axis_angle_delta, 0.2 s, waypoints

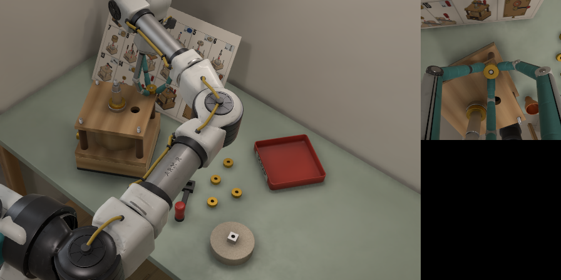R 654 80 182, -1 0 -100, -58 -81 0, 22, tips 0 -18 199, 17 9 199, -13 8 198. Camera -316 -581 1272, 61 29 -74, 50 -86 7

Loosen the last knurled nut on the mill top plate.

position: 0.2 -0.1 0.0; rotation: -0.06 -0.16 -0.99 1.1; gripper: 0.7; thumb: 0.0 0.5 -0.1; index: -0.7 -0.6 -0.3; middle: 0.7 -0.3 -0.2
